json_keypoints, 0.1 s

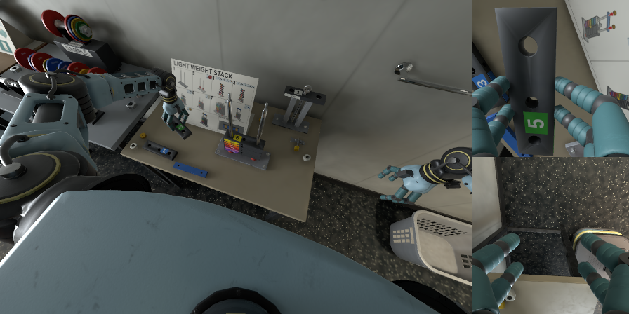R 444 -438 163, 0 0 -100, -100 -7 0, 64, tips 19 -40 131, 19 40 131, -19 40 131, -19 -41 131. L 485 453 106, -6 3 -100, 90 -44 -6, 43, tips 19 9 130, 19 -50 131, -19 -50 132, -19 10 130. Base. Camera 114 23 715, 42 15 -90, 34 -94 0
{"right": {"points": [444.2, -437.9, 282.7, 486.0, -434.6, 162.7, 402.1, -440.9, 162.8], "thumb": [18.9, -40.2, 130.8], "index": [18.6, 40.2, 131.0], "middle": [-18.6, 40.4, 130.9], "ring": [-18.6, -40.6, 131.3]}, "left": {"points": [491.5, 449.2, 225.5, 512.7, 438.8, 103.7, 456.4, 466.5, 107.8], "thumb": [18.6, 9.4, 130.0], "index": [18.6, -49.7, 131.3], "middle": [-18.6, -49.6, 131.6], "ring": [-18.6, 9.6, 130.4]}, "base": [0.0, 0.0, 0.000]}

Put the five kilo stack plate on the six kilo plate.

{"right": {"points": [443.8, -438.5, 282.6, 485.7, -435.0, 162.6, 401.7, -441.3, 162.6], "thumb": [18.9, -40.0, 130.8], "index": [18.6, 41.2, 130.9], "middle": [-18.6, 41.4, 130.9], "ring": [-18.6, -40.3, 131.3]}, "left": {"points": [496.8, 435.4, 259.5, 509.5, 425.3, 138.2, 471.7, 455.0, 141.4], "thumb": [18.5, -18.6, 112.0], "index": [18.6, 5.6, 116.9], "middle": [-18.6, 4.6, 118.2], "ring": [-18.6, -30.3, 98.4]}, "base": [0.0, 0.1, 0.000]}
